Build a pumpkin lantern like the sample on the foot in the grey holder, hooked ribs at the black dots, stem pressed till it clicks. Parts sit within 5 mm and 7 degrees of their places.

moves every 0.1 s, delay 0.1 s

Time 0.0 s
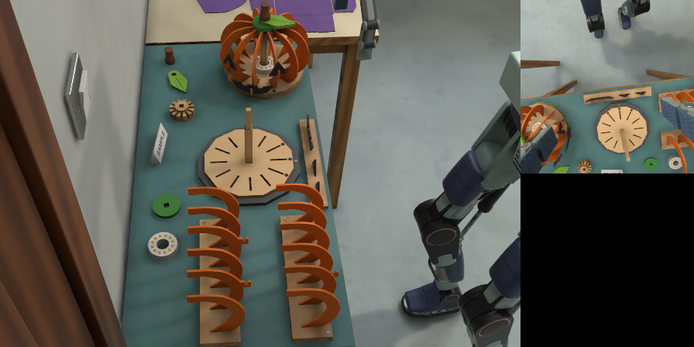C550 R542680487499600500519500402138e618571469

hold
B502498500
B506493500
B511486500
B517480500
B522474500
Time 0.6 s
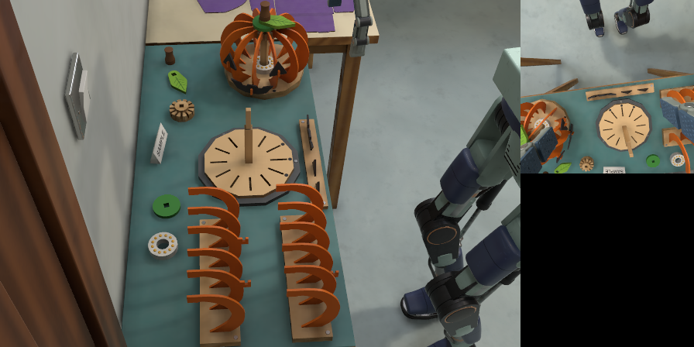C550 R537680492499600500519500402138e613571473

B526469500
B528467501
B529466501
B528466500
B526468500
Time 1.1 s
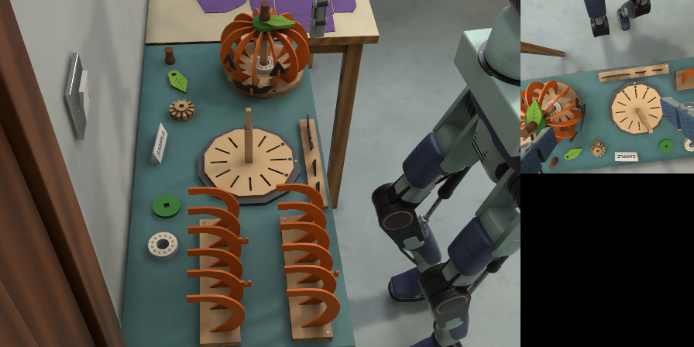C550 R518681506499600500519500402138e595571487

B523471500
B519477500
B515483500
B510489500
hold
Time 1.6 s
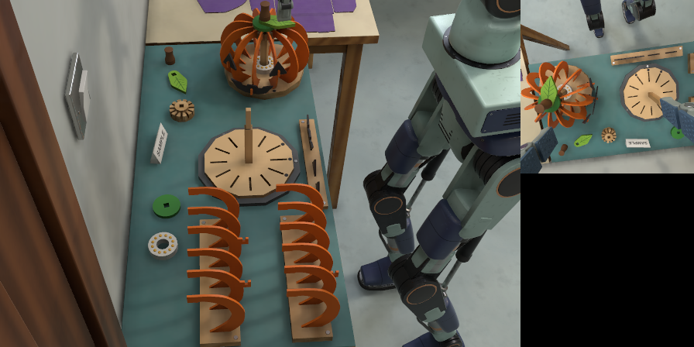C550 R507681516500600500519500402138e583571497

hold
hold
hold
hold
hold
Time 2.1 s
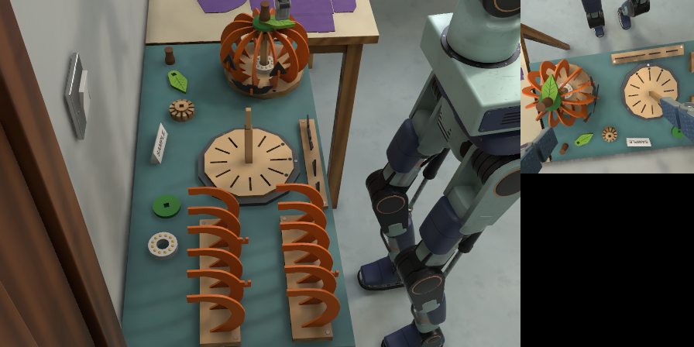C550 R507680516499600500519500402138e583571497

hold
R496504492500500500460
R490509482500501501460
R483514470500501501460
R478518461500502502460
R474522454500502502460
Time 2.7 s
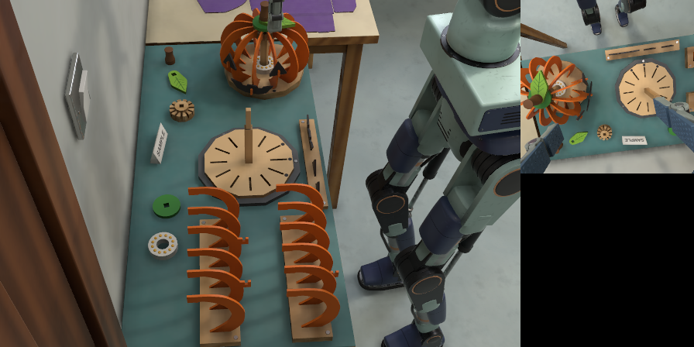C550 R502685506499600500517500402112e577573493

R473523451500502502468
R472524450500502502500
R472524449499502503500
R472523450499502503500
R472524449499502503500
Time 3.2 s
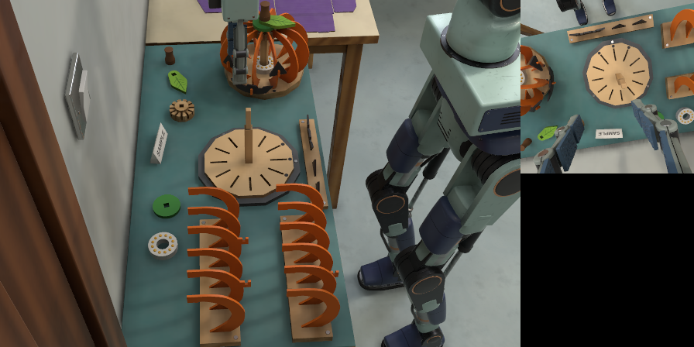C550 R488696483496600500514501401073e565579485

R472524450499502503500
R472523450499502503500
R472523451499502503500
R472524450499502503500
R472524450499502503500
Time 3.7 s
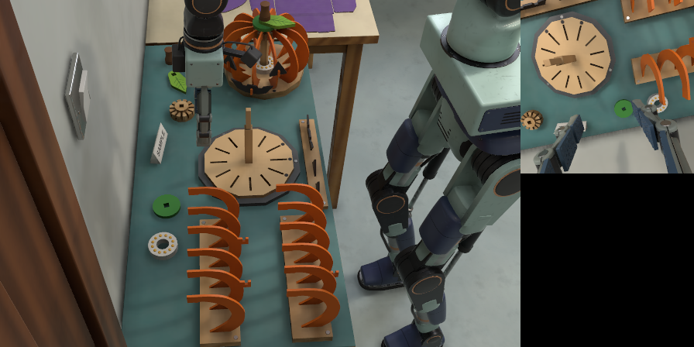C550 R473709455492600500510501400073e550593471

R472526451499501503500
R473532454499501503500
R476538460499502503500
R483542470
R489542481
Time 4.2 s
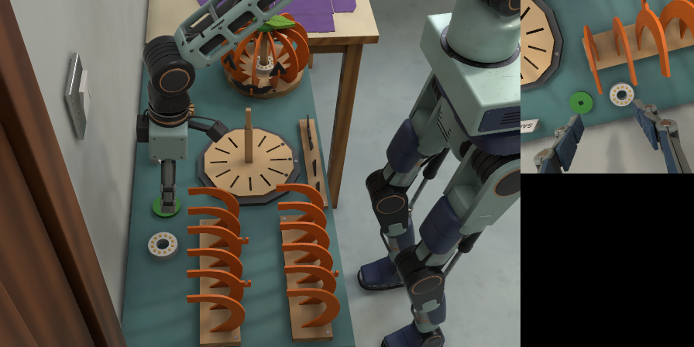C550 R458728428489599500506500400073e537619455

R494534491
R497523498
R499512501
R499505501500500501500
hold
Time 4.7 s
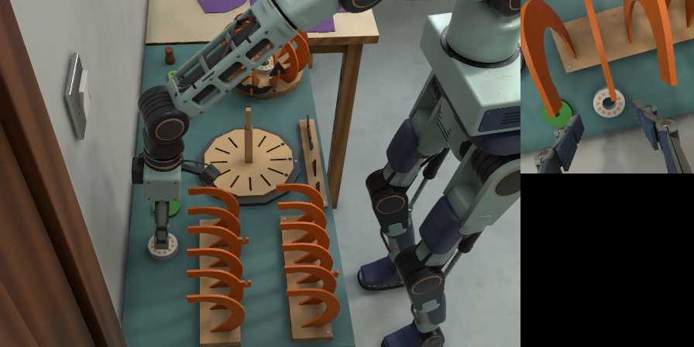C550 R456742424488599499506500400073e534628453

hold
R500500501
hold
R500501500
R501507499
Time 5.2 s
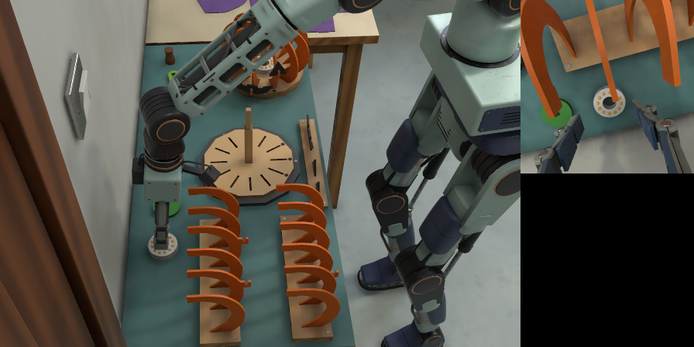C550 R455742425487599499506500400073e534628453

R502515498
R502523498
R502526498
R501522499
R500515500
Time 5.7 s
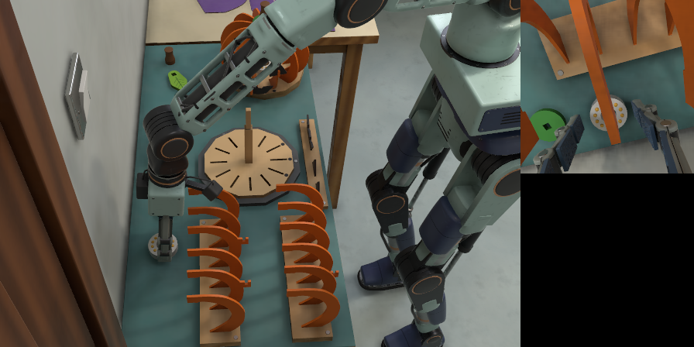C550 R456752424488599499506500400073e533633451

R500507501
R500502500
R500500500
R500500500500500500472
hold
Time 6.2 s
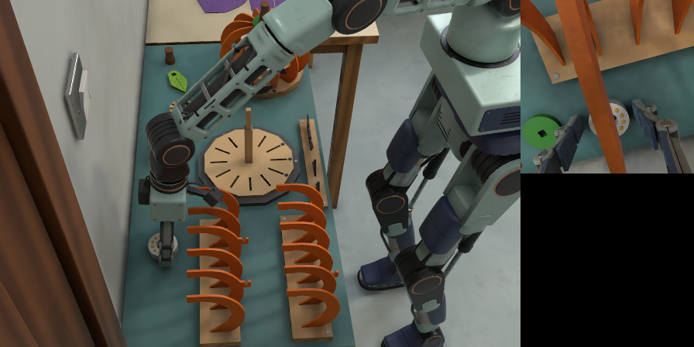C550 R456755424488599499506500400071e532636451

hold
hold
hold
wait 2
R500500500500500500490
hold
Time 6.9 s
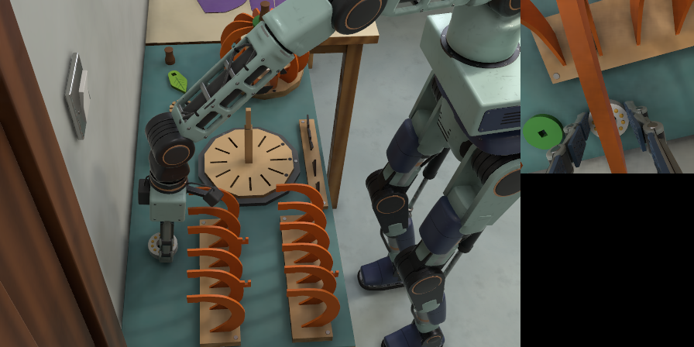C550 R456755424488599499506500400053e532636451

hold
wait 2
R500488500
R499474500
R499459500
R501450501
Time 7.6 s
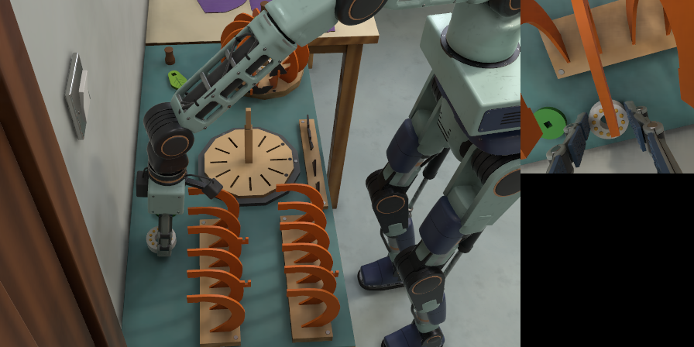C550 R456747424487599499506500400053e533632452

R503441503500501500500
R507439508e519460506
R514442518501502499500
R521449528501504499500
R529462539500506499500
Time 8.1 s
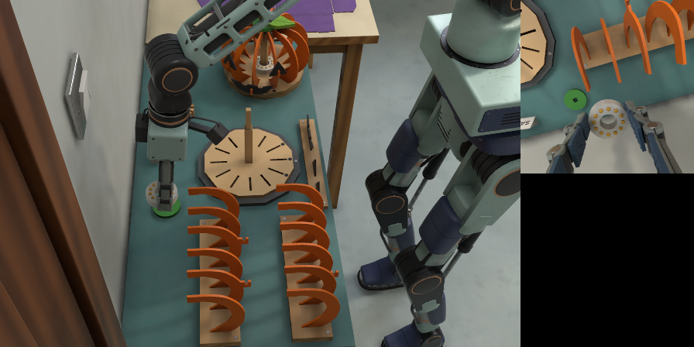C550 R460716429487599499504500400053e542611455

R535476547500507499500
R538488551501507499500
R539495552501507499500
R539499553501507499500
R538500550500507499500
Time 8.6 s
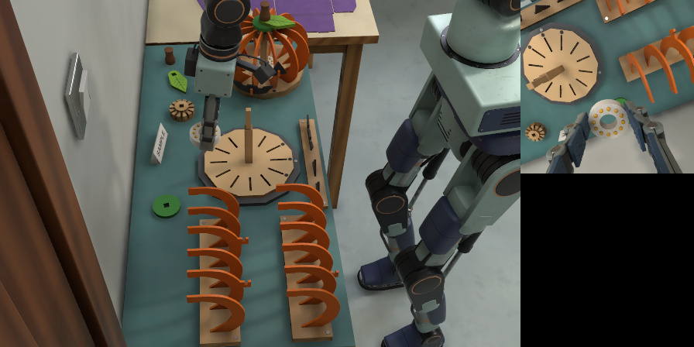C550 R480707455486599501491499400053e558588468

R534502545501506499500
R530504539501505499500
R521507528501504499500
R513508518500503499500
R506506509
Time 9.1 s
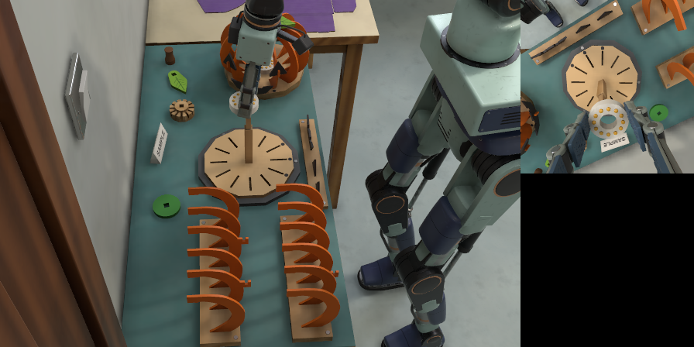C550 R496710476487599502481499402053e568579478

R502503503
hold
hold
hold
R501507498501500500500
R502516497
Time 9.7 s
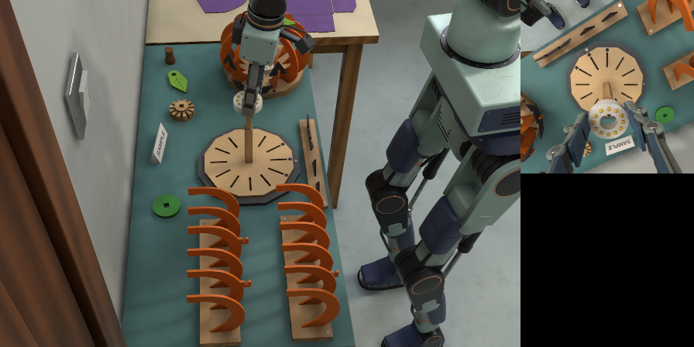C550 R497710477488599502481500402053e567579479

R501525498
R500529499
R500525500
R500518500
R500515500
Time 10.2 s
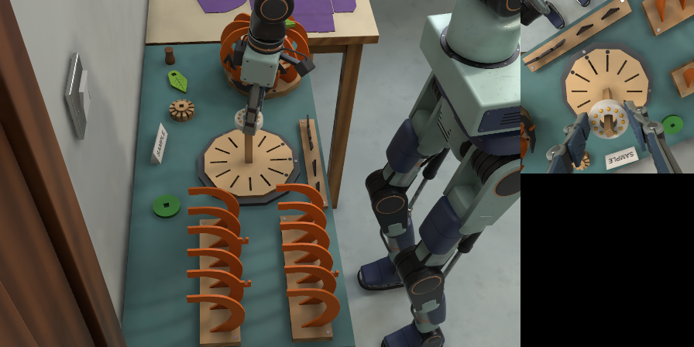C550 R497723476488599503481501402053e560584475

R500516500
R500523500
R500531500500500502500
R501536499501500506500
R502534500502500510500
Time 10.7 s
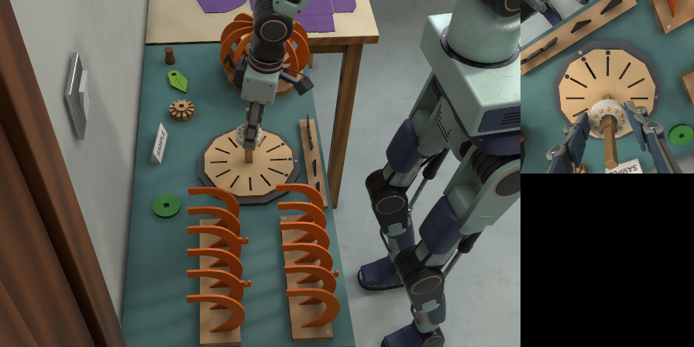C550 R497737476486599503481501402053e550592473

R502529500502500508500
R501523500
R500515500
R500508500
R500503500
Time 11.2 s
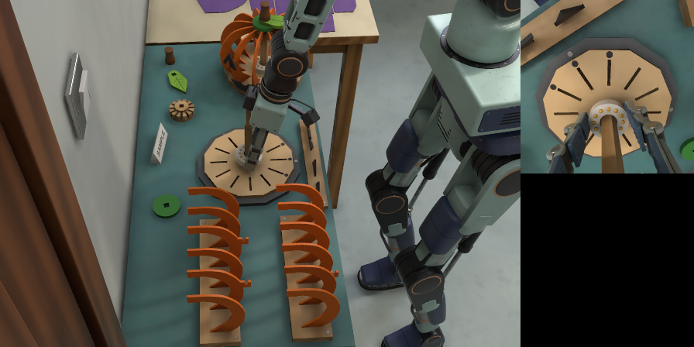C550 R497749476478597506481501402053e544599470

hold
hold
hold
R500500500500500500517
hold
hold
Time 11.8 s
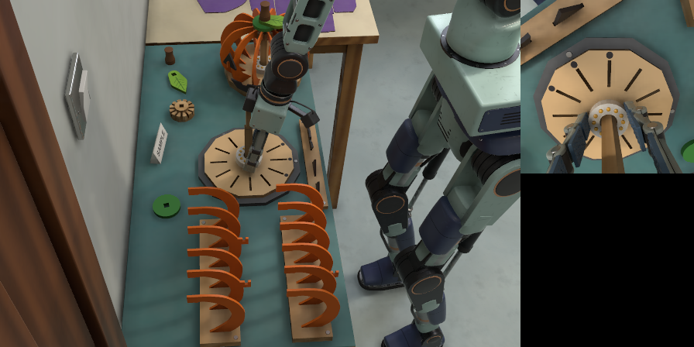C550 R497750476477597505481501402053e544600470

hold
hold
hold
R500492500
R500478500
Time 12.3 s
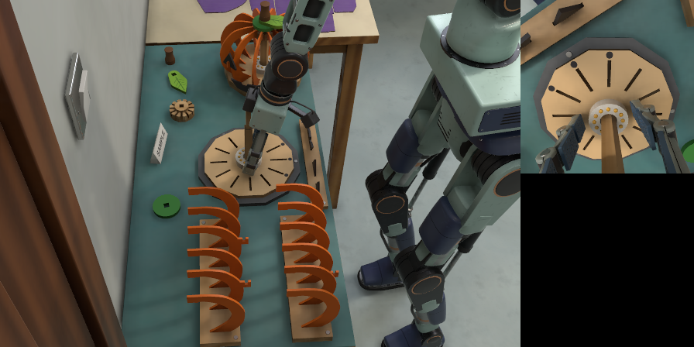C550 R497749476477597505481501402070e545599470

R500464500
R500456500
R493451506500499499500
R483450516500497499500
R472462528500495498506
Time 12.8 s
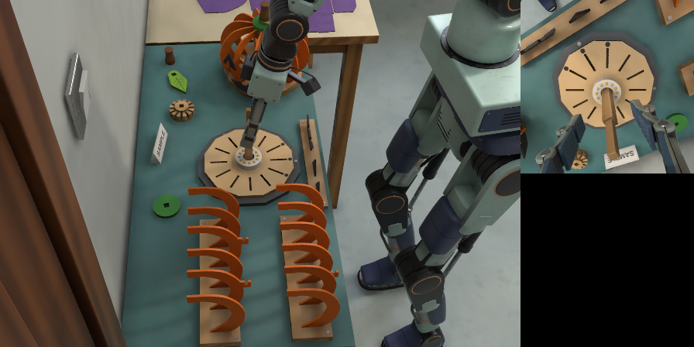C550 R494725479477597504483501402070e560585475

R461483539500493497500
R455503544500492497500
R454514546499492498500
R455518545499493498500
R456521544499493499500
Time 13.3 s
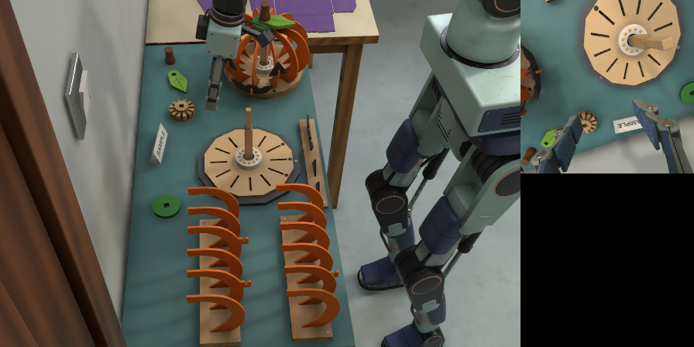C550 R472725502482598501496500400076e544593492

R461526538499493499500
R467533533500494499500
R477533523500496500500
R488528511500498501500
R497517502
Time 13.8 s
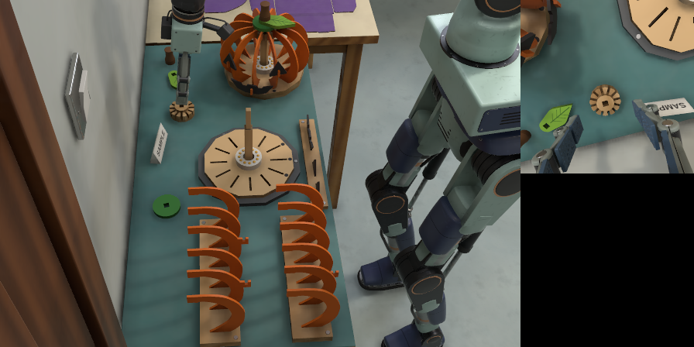C550 R457739517485599499505499400076e531609503

R500509500
R500503500
R500501500
hold
hold
R499507500
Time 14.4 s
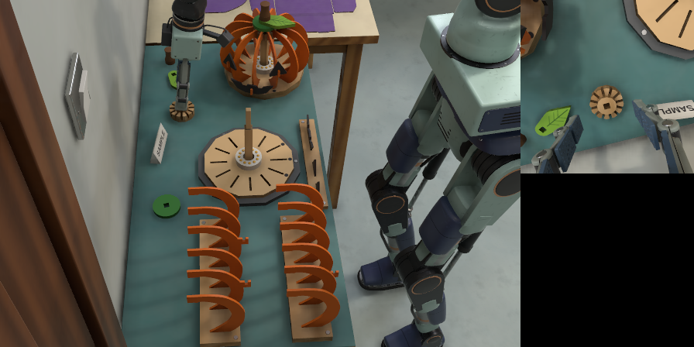C550 R457743517484599499506500400076e529612505

R499515500
R499522500
R499524500
R499520500
R500514500
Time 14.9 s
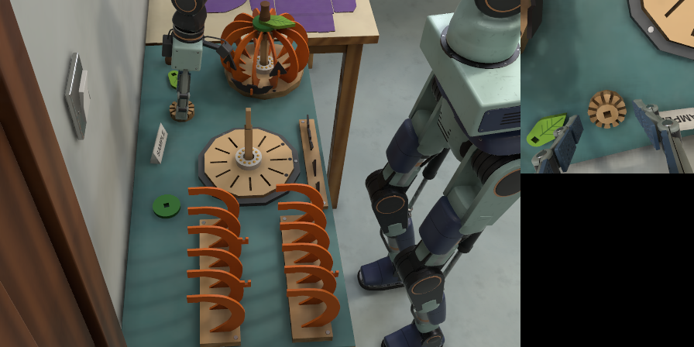C550 R456752517484599499505500400076e525620505

R501507499
R500502499
hold
R500500500500500500469
hold
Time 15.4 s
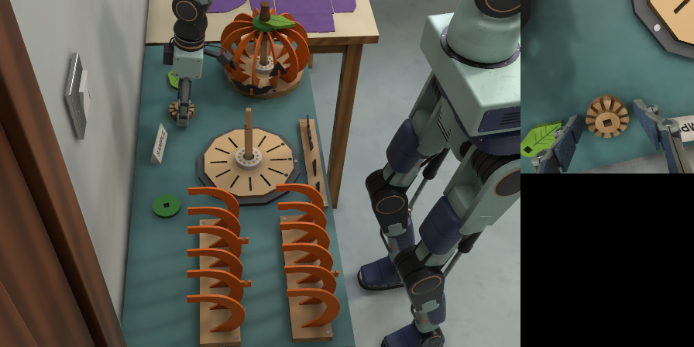C550 R456755517484599499505500400076e525621506

hold
hold
hold
hold
hold
